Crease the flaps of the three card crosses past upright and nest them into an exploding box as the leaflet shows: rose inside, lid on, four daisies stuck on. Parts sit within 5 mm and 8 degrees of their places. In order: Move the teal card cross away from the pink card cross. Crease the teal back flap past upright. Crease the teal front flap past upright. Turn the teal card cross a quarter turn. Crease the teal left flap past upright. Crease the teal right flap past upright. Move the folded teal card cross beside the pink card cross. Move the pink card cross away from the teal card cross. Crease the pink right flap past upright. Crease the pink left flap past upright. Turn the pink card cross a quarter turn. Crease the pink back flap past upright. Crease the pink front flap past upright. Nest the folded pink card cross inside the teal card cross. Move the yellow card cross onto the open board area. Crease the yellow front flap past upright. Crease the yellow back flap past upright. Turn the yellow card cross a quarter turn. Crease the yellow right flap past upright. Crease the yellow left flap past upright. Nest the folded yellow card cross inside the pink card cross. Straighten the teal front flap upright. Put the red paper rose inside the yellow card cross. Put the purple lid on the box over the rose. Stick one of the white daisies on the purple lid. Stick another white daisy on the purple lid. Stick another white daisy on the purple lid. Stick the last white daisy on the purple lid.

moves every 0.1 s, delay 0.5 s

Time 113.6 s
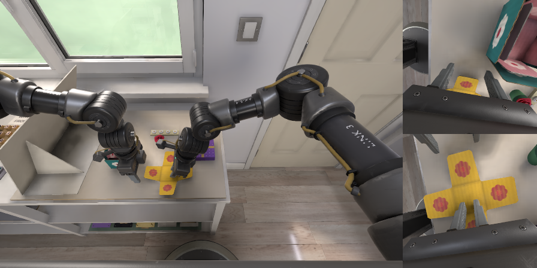C549 R475649329460591499498500600018e559560334 L444645328500600500498500600067e390549324 E500550

L500502501500500500460
L500504501500500500460
L501505501500500500460
L501505501500500500460e504501502
L501505500500501500471
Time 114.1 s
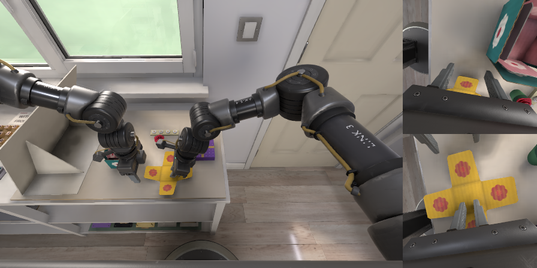C549 R475649329459591499498500600018e559560334 L444645328500600500498500600067e393542325 E500550

L501504501
L504503501
L507500501
L508494500500500499500
L508489500500500497500
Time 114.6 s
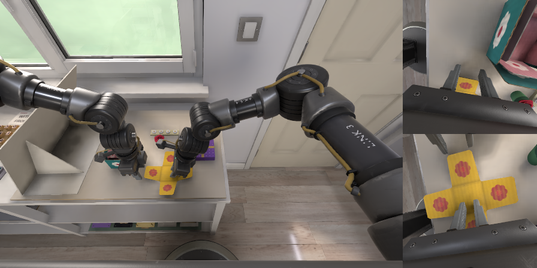C549 R475649329460591499498500600018e559560334 L445647329500600500498500600033e394543326 E500550

L512485500500500491500
L517483500500500486500
L521486500501500483500
L522489501501500481500
L521494501500500481500
